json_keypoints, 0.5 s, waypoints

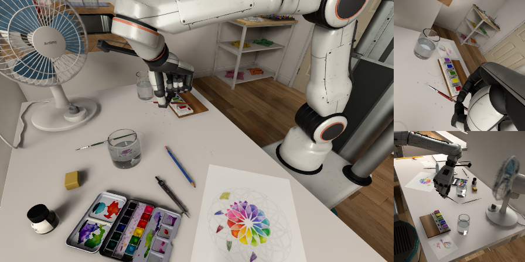R 481 -271 95, -5 5 -100, -74 -67 0, 0, tips 24 56 155, 27 77 156, 9 64 89, -15 61 80, -31 57 75. Base. Camera 686 247 436, -41 -66 -63, -87 48 7
{"arm": {"points": [487.2, -277.0, 214.2, 488.9, -264.1, 94.5, 474.0, -277.6, 94.6], "thumb": [24.0, 55.8, 155.0], "index": [26.7, 76.8, 156.0], "middle": [9.4, 64.2, 88.9], "ring": [-14.7, 61.3, 79.9], "little": [-31.5, 56.5, 74.6]}, "base": [0.0, 0.0, 0.000]}

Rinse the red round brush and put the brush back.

{"arm": {"points": [486.1, -277.7, 171.0, 499.3, -283.9, 51.5, 481.3, -292.5, 51.6], "thumb": [25.6, 61.1, 152.0], "index": [27.6, 71.8, 153.3], "ring": [-14.1, 61.3, 80.1], "little": [-30.6, 56.5, 74.9]}, "base": [-0.1, 0.1, 0.000]}
